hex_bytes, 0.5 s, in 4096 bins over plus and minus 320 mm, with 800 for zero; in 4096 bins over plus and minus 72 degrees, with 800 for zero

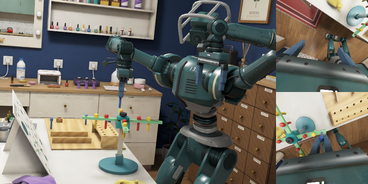R -47 312 1655, 0 100 -1, -13 1 99, 15. L 284 185 1352, 0 100 0, -54 0 84, 110. Base. Camera 603, 2 17 98, 100 -10 0

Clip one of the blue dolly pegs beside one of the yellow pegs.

7ED80E844800800800FEF800800800800800800000800800800
